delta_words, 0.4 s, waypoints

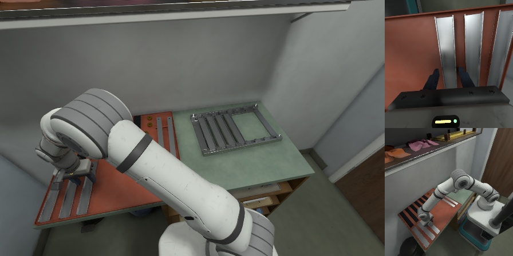R -437 660 322, -1 100 1, -98 0 -19, 48. Base. Camera 1519, 0 73 69, 100 0 0

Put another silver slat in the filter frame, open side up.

R down 20 near 2 tipaway 0 B500500500
